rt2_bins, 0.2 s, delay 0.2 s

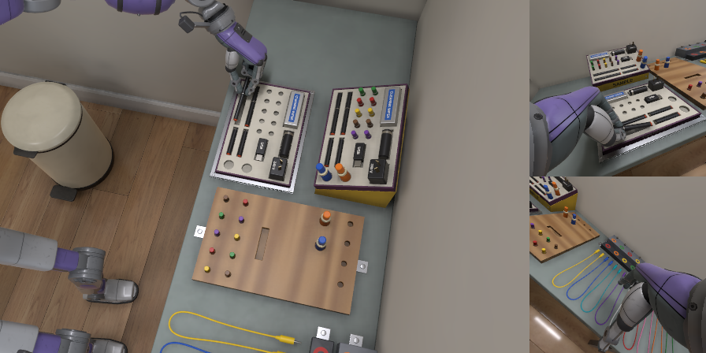R 362 -192 130, -10 0 -99, 99 0 -10, 96, tips 15 -12 123, 21 106 124, 4 106 125, -13 107 122. L 477 434 30, -7 -42 -91, -99 16 0, 0, tips 15 -36 124, 16 -55 126, 7 -45 63, -10 -43 56. Base. Camera 572 -119 914, -4 37 -93, 100 7 -2

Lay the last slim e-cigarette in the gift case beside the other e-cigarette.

0 128 128 128 128 128 128 0 128 128 128 128 128 128 128 128 128 128 128 128 128 126 124 126 129 133 255 128 128 128 128 128 128 128 128 128 128 128 128 128 128 128
